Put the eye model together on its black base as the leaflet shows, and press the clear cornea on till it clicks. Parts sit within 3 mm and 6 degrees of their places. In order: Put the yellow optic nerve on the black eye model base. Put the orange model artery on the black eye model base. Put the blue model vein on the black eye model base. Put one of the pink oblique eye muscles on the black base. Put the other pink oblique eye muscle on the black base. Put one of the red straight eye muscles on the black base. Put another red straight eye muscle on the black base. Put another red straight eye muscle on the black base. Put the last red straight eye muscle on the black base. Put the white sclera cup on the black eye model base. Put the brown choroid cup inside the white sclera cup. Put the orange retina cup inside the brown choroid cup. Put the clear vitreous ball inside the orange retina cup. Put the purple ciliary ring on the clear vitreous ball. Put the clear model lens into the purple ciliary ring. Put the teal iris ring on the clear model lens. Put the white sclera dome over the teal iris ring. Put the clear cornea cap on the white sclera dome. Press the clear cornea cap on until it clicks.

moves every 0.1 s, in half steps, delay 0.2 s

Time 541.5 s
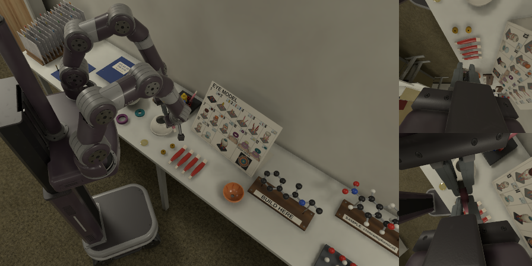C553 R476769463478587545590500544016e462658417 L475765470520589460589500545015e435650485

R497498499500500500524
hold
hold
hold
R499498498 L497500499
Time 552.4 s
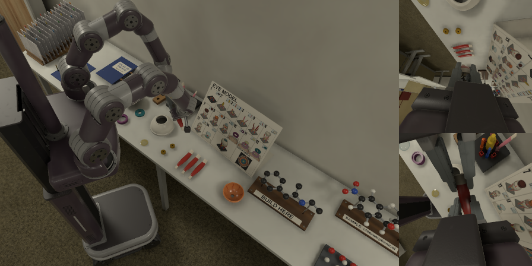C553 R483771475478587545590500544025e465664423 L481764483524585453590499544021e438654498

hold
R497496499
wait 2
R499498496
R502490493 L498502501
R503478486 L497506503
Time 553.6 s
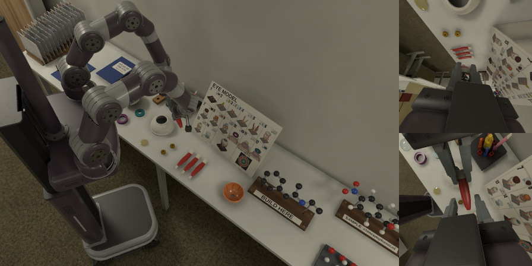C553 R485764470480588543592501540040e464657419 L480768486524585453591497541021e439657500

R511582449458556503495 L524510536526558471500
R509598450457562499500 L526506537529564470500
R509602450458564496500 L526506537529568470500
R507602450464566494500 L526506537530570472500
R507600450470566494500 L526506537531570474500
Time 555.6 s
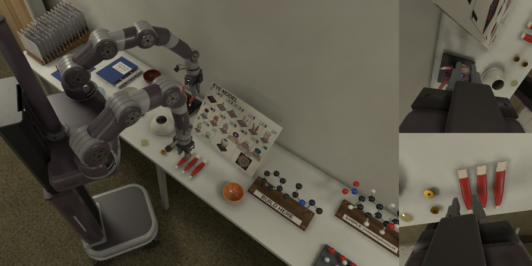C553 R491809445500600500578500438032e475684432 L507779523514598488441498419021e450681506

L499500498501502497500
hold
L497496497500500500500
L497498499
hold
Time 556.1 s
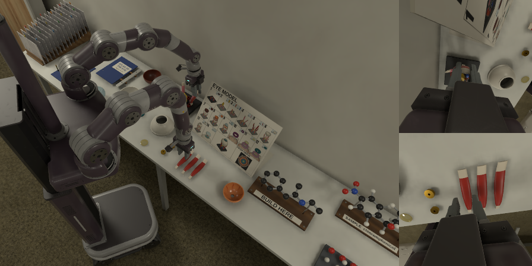C553 R490809445500600500578500438032e475684432 L508780524514598489437500422021e450681506

hold
hold
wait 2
R499504498 L491500503
R501512497500502500500 L484502510
R501522497 L481502513
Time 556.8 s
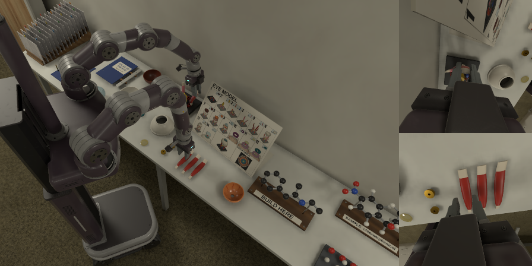C553 R491809445500600500578500438032e475684432 L507780524513598489437500422021e450681506

R501530497 L483504513
R501532497 L491508505
R501530497 L499512498
R501520497 L503512497
R499510498500500500488 L501510497
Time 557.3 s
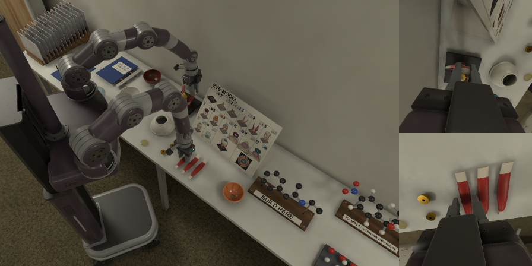C553 R491817445499600500578500437032e476692432 L505783527513598489437500422021e449682508

R497504499
R497502499
hold
R497502497500500500493
hold
L499498498
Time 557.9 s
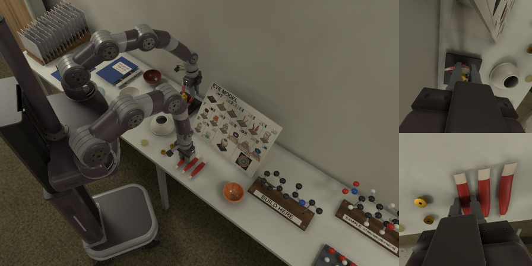C553 R491818445499600500578500437025e476693432 L505784527513598489437500422021e449684508

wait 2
L497502499
L497506499
L497510499
L497508499500500500511
hold
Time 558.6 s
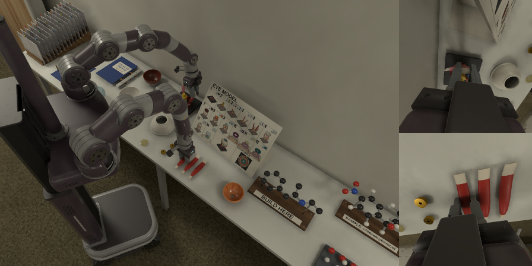C553 R491818445500600500578500437025e476693432 L505786527513598489437500422021e450685508

L499500496
hold
hold
R499498498 L497490499
R499490498 L497478499
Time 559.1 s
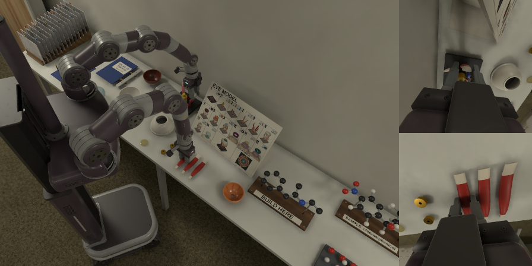C553 R491818445499600500578500437025e476693432 L505787527513598489437500422032e450686508

R497478499 L497460499
R496466500500498500500 L496446495500496500500
R493452505500490500500 L489442487496482501500
R488440513500478500500 L484446478492468503500
R479430525500462500500 L474456471489452504500
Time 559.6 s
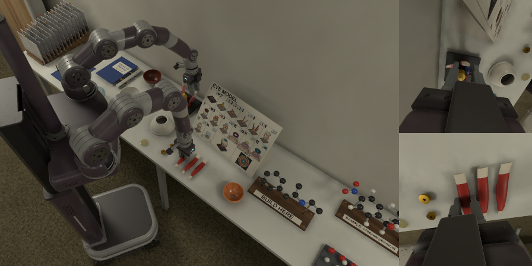C553 R491812445500600500580500439025e475687432 L504777526514598489441499419032e448677507

R471426536500450500500 L467468463485438506503
R467424542506442500500 L463476458482428509500
R464426547513438501500 L462480454480424509500
R465430549523438504500 L461482452479424512500
R467432548532442507500 L461480452479424512500
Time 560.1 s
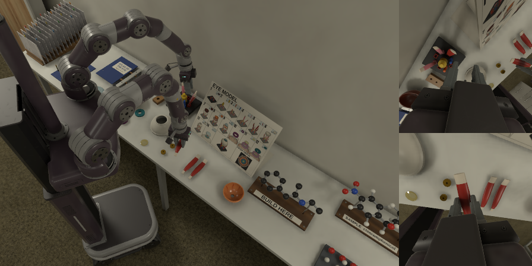C553 R484793455500600504598501480025e467670434 L496769517516597484494484401035e442664503

R467434548541444508500 L461480452480424514500
R468436546545448507500 L462480454478426515503
R471442543543454506500 L462480454478426515500
R475450537538460505500 L462480454478426516500
R483462528529470504500 L461482452477426519500
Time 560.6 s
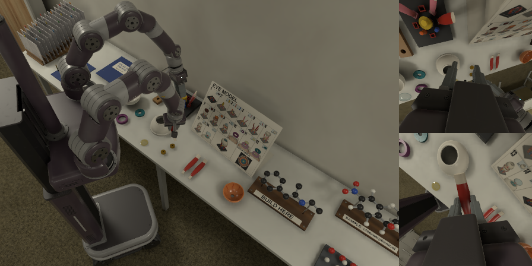C553 R476776467486593534595504530025e459662424 L486764505519595477560470426038e437654499

R489474517520482501500 L462482454475428520500
R495486508511492500500 L462480454476428522500
L460480455477430524500
L460480455475430524500
L463482456476432526500
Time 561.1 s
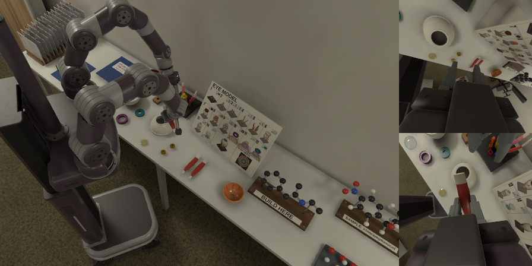C553 R473771472478587545590499545025e458662420 L476759494519593469596476487038e431647495

L466482459479436525500
L470486464482446521500
L478490474487462516500
L485492482491476510500
L493496492496490506500
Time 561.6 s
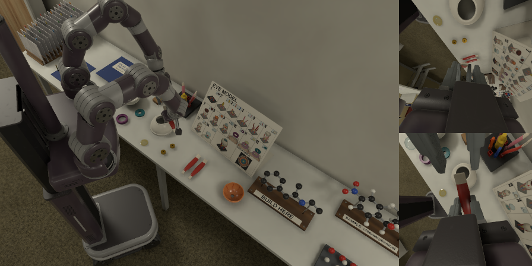C553 R473771472478587545590499544025e458662420 L468756485519591463592497540038e427642493

L497498497
hold
hold
hold
hold
hold
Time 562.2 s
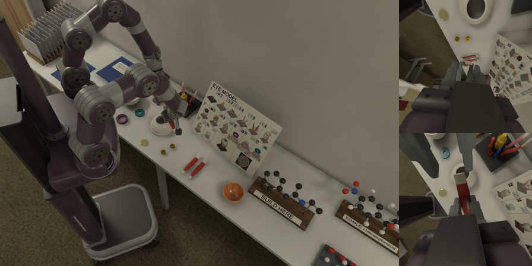C553 R473771472478587545590499544025e458662420 L467755484518591462590500544038e427642492

L503502497499500498500
L509506495
L514514491499498496500
L515524488
L512530485
L509530484
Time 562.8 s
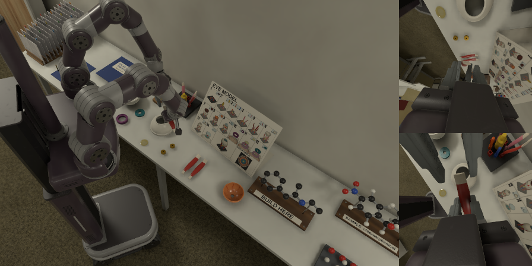C553 R473771472478587545590499544025e458662420 L470759482520590461589499545038e430645493

L503524486
L502514493499500498478
L500506496
hold
hold
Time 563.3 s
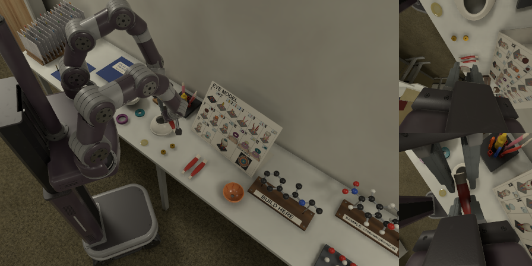C553 R473771472479587545590499544025e458662420 L471764480520590461589499545021e433649492

hold
L499500498502498499492
hold
L499498498500500500500
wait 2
R497498499500500500518
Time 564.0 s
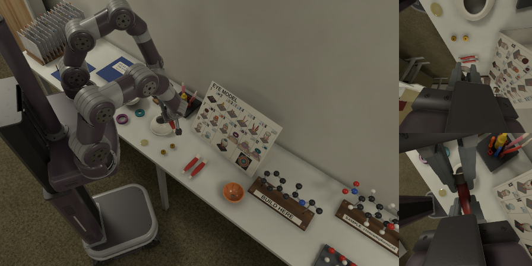C553 R473771472478587545590499544025e458662420 L471764480520590461589499545021e433649492

hold
hold
hold
R499498498 L497500499
R502490493 L498502501
R503478486 L497506503
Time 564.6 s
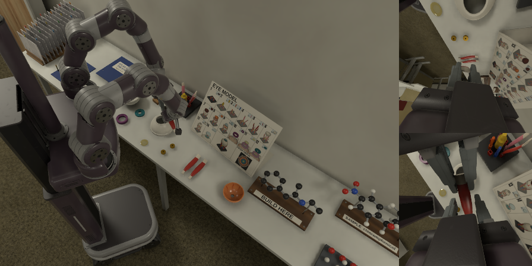C553 R473771472478587545590500544043e458662421 L472764480521590461589499545021e433649492

R509466478498502501500 L495512508502500499500
R514460469496506501500 L495518517503502497500
R523474459490514502500 L504518535510510492500
R530500455481524501496 L516512554517518489500
R534536453472536500500 L527506573527526486500
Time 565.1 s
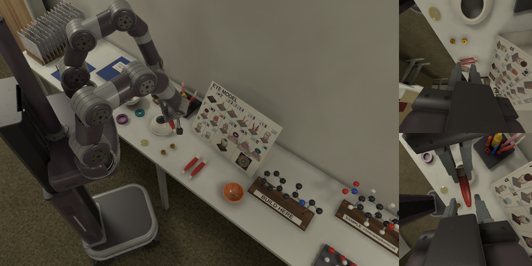C553 R477764465480588543592501540043e458655416 L472768484522590463591495542021e434652495

R538564452466544500497 L540500590534534483500
R541582449461552499500 L546494600541540483500
R541588449461554497500 L547490604542542487500
R539588449462556495500 L545490605541544491500
R537586450466556495496 L545490605541544496500
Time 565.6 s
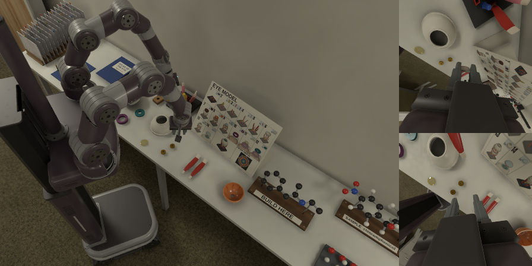C553 R487780453492598520600508499036e466661421 L482768508526595483597475508021e435654500

R537586450473556495500 L545490605540544500500
R538584452482556496500 L545488605540544504500
R533576458490550495500 L544492603539544507500
R528564466495542498500 L540498598536542510500
R519546476497532499500 L536514587531536510500
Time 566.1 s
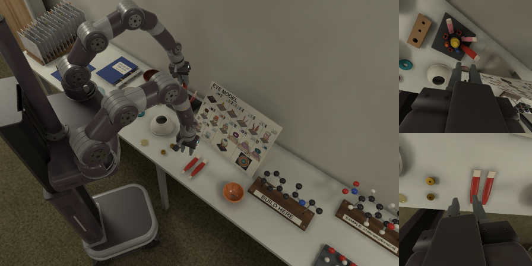C553 R497801441499600501588501452032e477678426 L494766535523597507590482461021e440659506

R513530483499520498500 L530532574527530509500
R505514492501510497500 L522548554520522508500
L512554532513514506500
L505542513507508502500
L501528504
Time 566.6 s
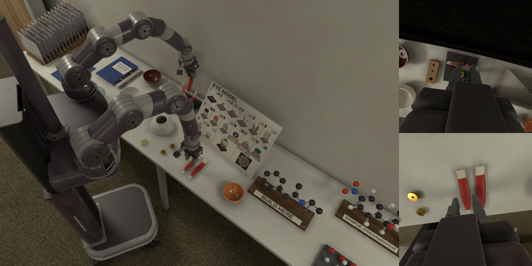C553 R500809438500600500578500438032e480685424 L501776552518596521579499438021e446675512

L499512498
L499502496502500499500
hold
hold
L499498498
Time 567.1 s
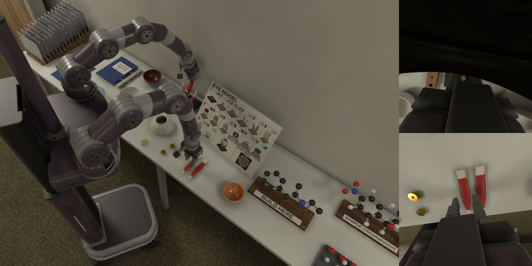C553 R500809437500600500578500438032e480685424 L502780553518596523578500437021e447678512

hold
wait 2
R499504498 L495500491500498500500
R499510498 L493504486
R499522498 L495510491500498500500
R500530500 L499514498
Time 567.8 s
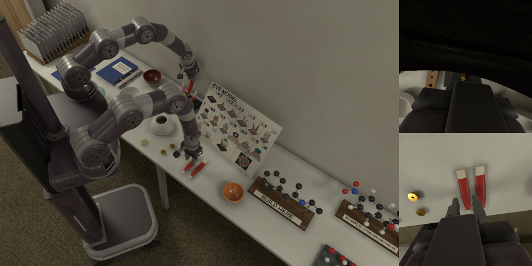C553 R500810437500600500578500438032e480686424 L501780552518596523578500438021e447678512

R498534501 L501514502
R498528501 L501510502
R499518498 L498504501
R499510498500500500488
R499504498
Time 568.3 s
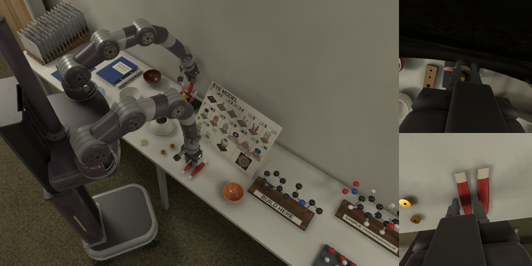C553 R500817438500600500578500438032e481694425 L502783552518596523579500438021e448681512

hold
R499502498500500500492
hold
hold
R497490499 L497500497
R498476501 L497496497
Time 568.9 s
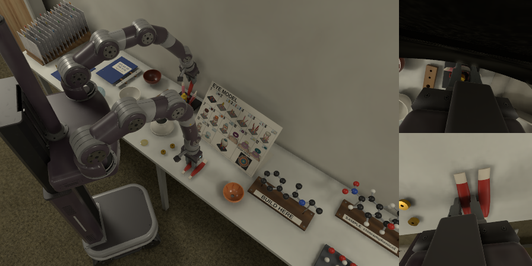C553 R500818438500600500578500438025e481694425 L502783552519596523579500438021e448681512

R494452507500498500500 L497488499
R488432513500496500500 L497482499
R481416524500490500500 L498480501500502500500
R475410535500488500500 L499484503
R474418539500486500500 L501490502500502500500
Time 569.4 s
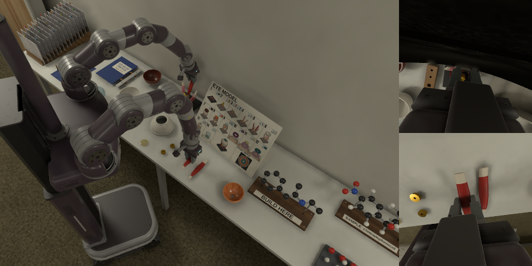C553 R498805441500600500580500441025e478682426 L502781552518596523578500438021e447679512

R475430537501486502500
R481450528501490502500 L499498498
R487468517501494502500
R494484507
R496494501500498500500
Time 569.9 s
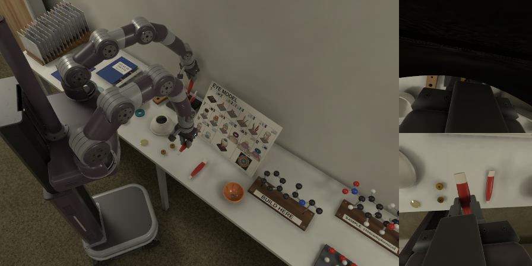C553 R493789449500600500586500449025e470668429 L502780553518596522578500437021e447679512

hold
R499498498
hold
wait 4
L498502494500498500500
L497506492500494500500
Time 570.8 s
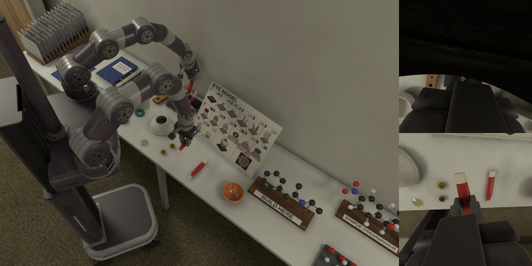C553 R493789449500600500586500449025e470668429 L502780553518596522578500437021e447679512

L499510496
L501512502
L501512502
L500510500
L500504500
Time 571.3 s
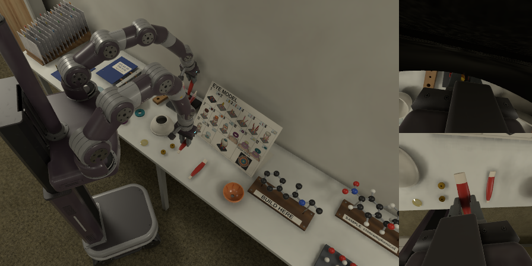C553 R493789449500600500586500449025e470668429 L502783553517596523579500439021e448682512

L499500498
hold
hold
L499502498
L497506497
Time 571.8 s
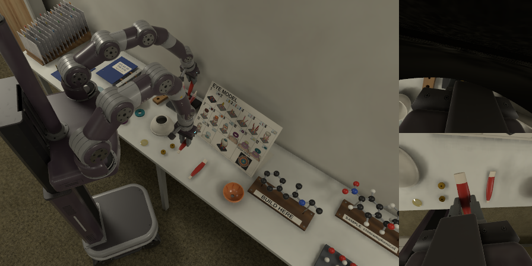C553 R493789449500600500586500449025e470668429 L502784553518596523579500439021e448683512

L497508497
L499508496502500499511
L499504496
hold
hold
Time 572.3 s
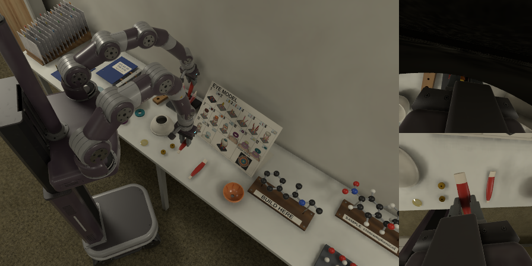C553 R493789450500600500586500449025e470668429 L502787553518596523579500439032e448684512

R497498499
R493494505500492500500 L497490499
R487488511500482500500 L497478499
R478478521506466500500 L497462497
R467470531513454501500 L495450491497498499500
R458462541525442504500 L489442476492492495500
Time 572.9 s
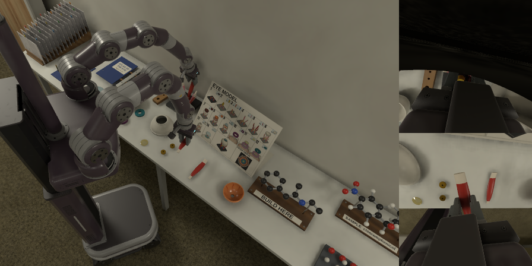C553 R491787451500600500590500457025e468666430 L502784553518596523579500439032e447681512

R453458547534436505500 L481444460484484491503
R455458551540434504500 L468454437472474487500
R455458551544436505500 L459464417462466484500
R458460548546442502500 L451470403456462484500
R463464539541452502500 L449474397453460488500
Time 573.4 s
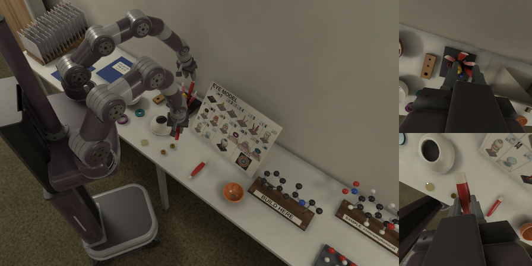C553 R480778463491597524599506511025e461660425 L497771543523597512586485452035e441664510

R474472527530466502500 L447476396450458491500
R483482517520478501500 L447476396447458494504
R492490507 L446474394444460499500
R496496501504496500500 L446472394443462506500
L444472395441464513500
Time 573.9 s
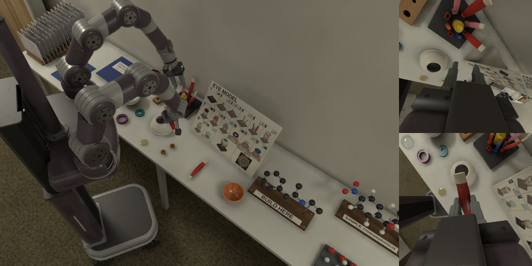C553 R473771472478587544590500544025e458662421 L484765518533593481594466497039e431653506

L445474397442466517500
L450474405446470520500
L457476418453476522500
L468484442466484517500
L477490461477492513500
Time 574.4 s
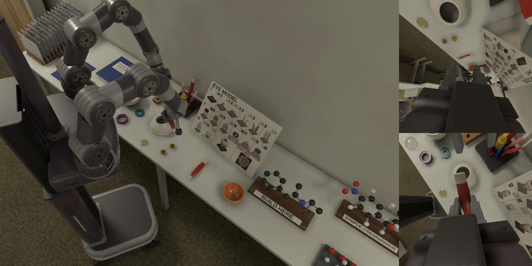C553 R473771472478587545589500545025e459662420 L470758493532580449592488538039e427650505

L486494480488496507500
L495496491
hold
R499498496
hold
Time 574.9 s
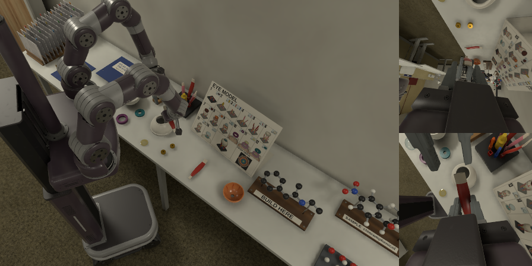C553 R473771472478587545589500545025e459662420 L466757486530574440590501544039e427650505

hold
hold
R499498496 L497500499
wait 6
L504502494502500499500
L510504492
L514510486504500499500
